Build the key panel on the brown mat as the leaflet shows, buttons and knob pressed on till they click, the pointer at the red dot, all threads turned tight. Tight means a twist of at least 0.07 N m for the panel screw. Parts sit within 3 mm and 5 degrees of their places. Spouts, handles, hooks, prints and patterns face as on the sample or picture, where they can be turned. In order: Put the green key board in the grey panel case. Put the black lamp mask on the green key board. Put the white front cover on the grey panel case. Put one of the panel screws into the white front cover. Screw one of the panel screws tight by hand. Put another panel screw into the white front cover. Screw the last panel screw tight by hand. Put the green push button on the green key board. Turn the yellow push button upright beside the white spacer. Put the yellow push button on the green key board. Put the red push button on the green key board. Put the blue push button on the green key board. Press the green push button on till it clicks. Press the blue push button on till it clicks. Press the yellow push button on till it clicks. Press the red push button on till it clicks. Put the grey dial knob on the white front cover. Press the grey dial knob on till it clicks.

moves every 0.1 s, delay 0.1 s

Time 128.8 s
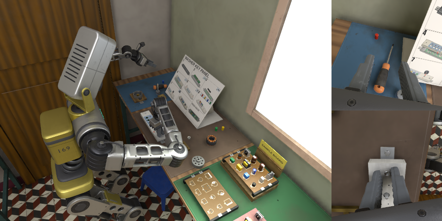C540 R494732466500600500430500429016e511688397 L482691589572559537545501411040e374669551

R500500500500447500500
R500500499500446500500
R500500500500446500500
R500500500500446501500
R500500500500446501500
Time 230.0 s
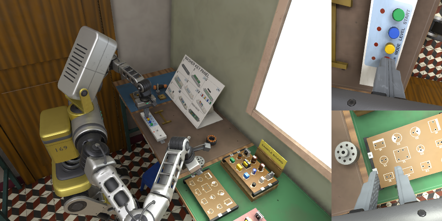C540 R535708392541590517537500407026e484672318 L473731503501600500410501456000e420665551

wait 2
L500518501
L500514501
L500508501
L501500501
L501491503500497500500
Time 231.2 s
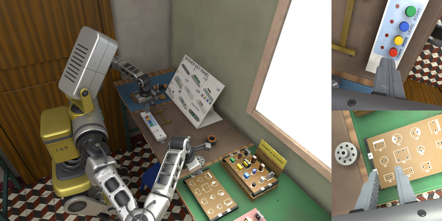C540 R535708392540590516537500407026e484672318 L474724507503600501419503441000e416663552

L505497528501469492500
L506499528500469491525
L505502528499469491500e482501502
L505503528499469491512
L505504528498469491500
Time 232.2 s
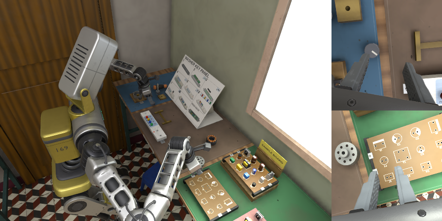C540 R535709392540590516537500407026e484673318 L480725536528595514521508402053e397666554

L503509515497484494500
L502506509498490496500
L501503504499495498500
hold
hold
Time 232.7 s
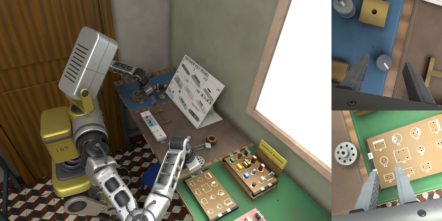C540 R535709392540590516537500407026e484673318 L481729543533593517547500411053e394668554

hold
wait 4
L500504500500500500497
L500509500500499500500
L500514500500499500497
L500516501500499500500
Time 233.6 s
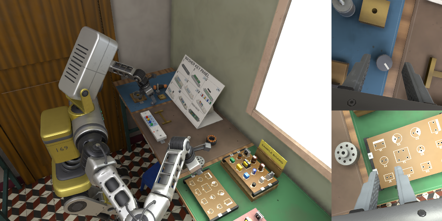C540 R535709392540590516537500407026e484673318 L481730543533593517547500412050e395668554

L500514501500499500497
L500512500
L500508500500500500497
L499506500
hold
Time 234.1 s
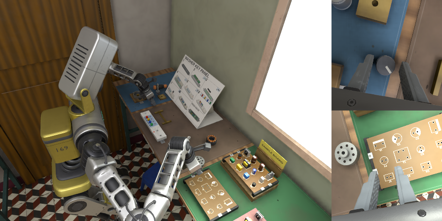C540 R535709392540590516537500407026e484673318 L481737543533593518548500412041e396670554

hold
hold
L501500500500500500497
hold
L500500500500500500497
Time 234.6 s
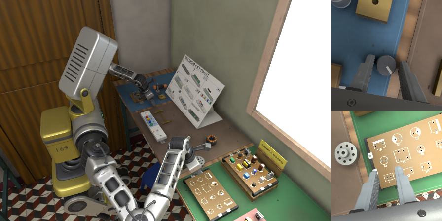C540 R535709392540590516537500407026e484673318 L481738543533593518548500412038e396670554

hold
L500500500500500500497
hold
L500500500500500500497
hold
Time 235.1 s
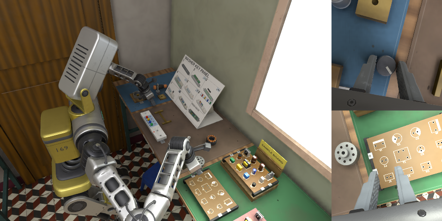C540 R535709392540590516537500407026e484673318 L481738543533593518548500412032e396670554

L500500500500500500497
hold
L500500500500500500497
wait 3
L500497500
L500494500
L501487497500501500500e500494501
L501482491500503500500e501492501
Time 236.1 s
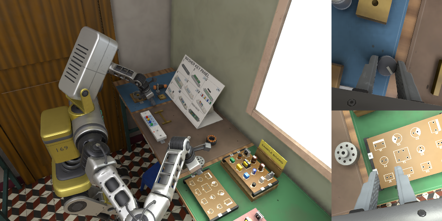C540 R535709392540590516537500407026e484673318 L481737543533593518548500412028e396670554

L503478480500507501500
L504478469500510501500
L506480458500514501500
L508483450499517502500
L508487445499519502500
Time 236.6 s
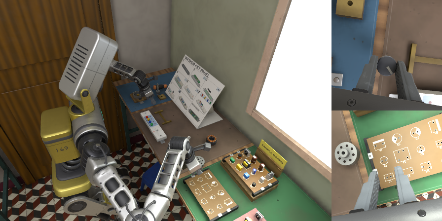C540 R535709392540590516537500407026e484673318 L483726531534593513535500406028e399667554

L508490443500520501500e532493496
L508494443500520500500e536493493
L509497443499520500500e538496491
L509501443499520499500e538497489
L508504444499519499500
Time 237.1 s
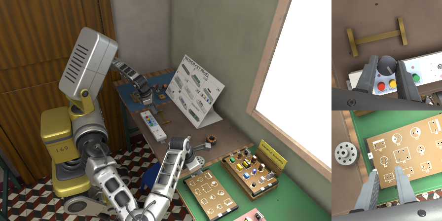C540 R535709392540590516537500407026e484673318 L487721501534594500499500400028e417664552

L507507450499517499500
L506509457499515498500
L504509471500510498500
L502507482500506499500
L501503492
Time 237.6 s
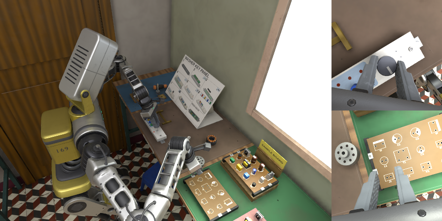C540 R535709392540590516537500407026e484674319 L490725477535593490471500404028e434665544

hold
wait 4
L500500501
hold
hold
hold
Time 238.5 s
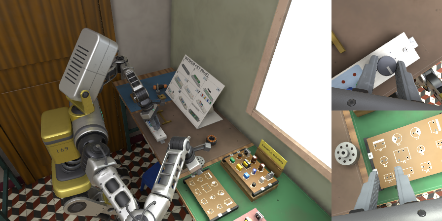C540 R535709392540590516537500407026e484674319 L490726475535593489469500405028e436666543

L500502501
L500504500500501500500
L500507500
L500508500
L500507500
L500506499
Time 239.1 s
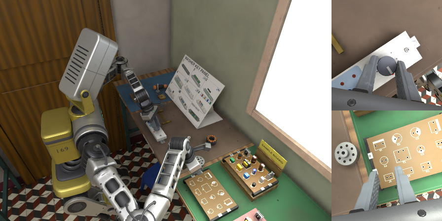C540 R535709392540590516537500407026e484674319 L490728475535593488468500405028e436667544

L500504499
L500503500
hold
hold
hold
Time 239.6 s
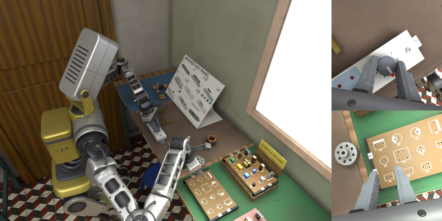C540 R535709392540590516537500407026e484674319 L490730475535593488468500405028e436668543

L500501500
L500502500
L500502500
L500502500
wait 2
L500502500500501500509
hold
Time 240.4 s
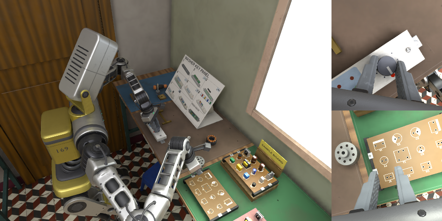C540 R535709392540590516537500407026e484674319 L490731475535593488468500405028e436669543

L500502500500500500500
hold
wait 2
L500497500
L500493500500500501500
L500489500501500503500
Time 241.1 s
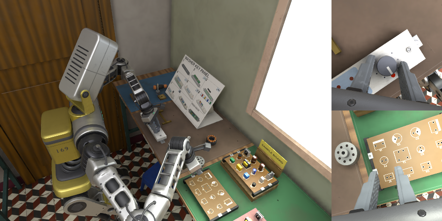C540 R535709392540590516537500407026e484674319 L490731475535593488467500405037e436669543

L500487500502500506500
L500491501504500512500
L499496501506500518497
L499500500507500520500e526489480
L499501500506500518497
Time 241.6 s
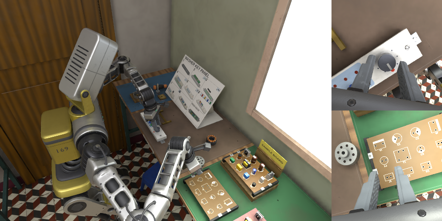C540 R535709392540590516537500407026e484674319 L490727475519598494467500405034e441664539

L499501500504500512500
L499502500502500506497
L500502500
L500504500500500500497
L500505500
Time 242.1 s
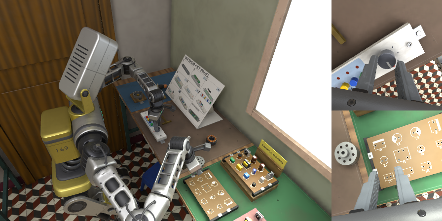C540 R535709392540590516537500407026e484673318 L490727475500600500467500405028e448662533

L500505500500500500497
L500504500
L500504500500500500497
hold
L500504500500500500497
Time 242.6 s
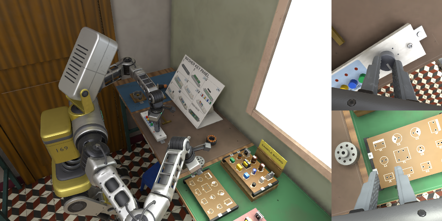C540 R535709392540590516537500407026e484673318 L490728475500600500467500406020e448663533

hold
L500504500500500500497
hold
L500504500500500500497
hold
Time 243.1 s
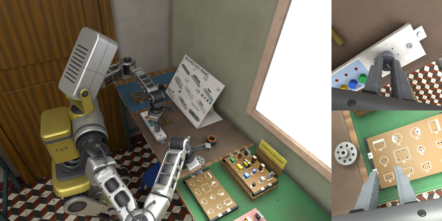C540 R535709392540590516537500407026e484673318 L490728475500600500467500405014e448663533

L500504501500500500497
hold
L500504501500500500497
hold
hold
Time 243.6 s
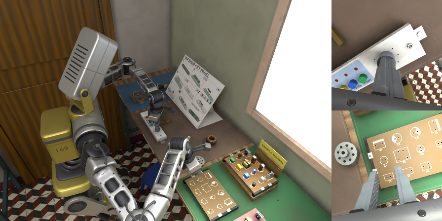C540 R535709392540590516537500407026e484673318 L490728475500600500467500406000e448663533

L500506501
L500509501
L500512501
L500516501
L500519501500500501500
L500521501
hold
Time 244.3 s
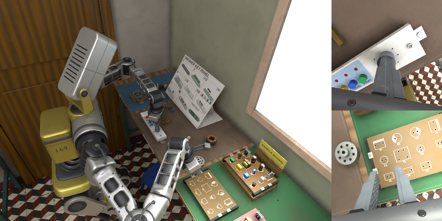C540 R535708392541590517537500407026e484673318 L490729475501600500467500406000e448663533

hold
L500518501
L500515501
L500509501
L500502501
L500492501500499499500
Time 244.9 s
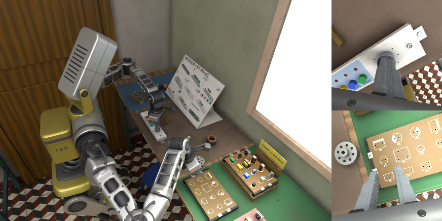C540 R535709392540590516537500407026e484673318 L490729475500600500467500406000e449663533

L499481501500498498500
L497470500499496494500
L494466500499493491500
L491461500498490486500
L489459500497488483540e475477514
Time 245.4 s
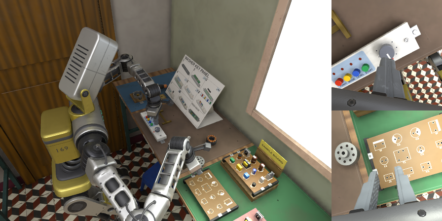C540 R535708392540590516537500407026e484673318 L488718475508600499473501404000e445658536

L488462500497488483500
L490468500497489485540
L493478500497492489540
L496487500498495494540
L498494500499498497500
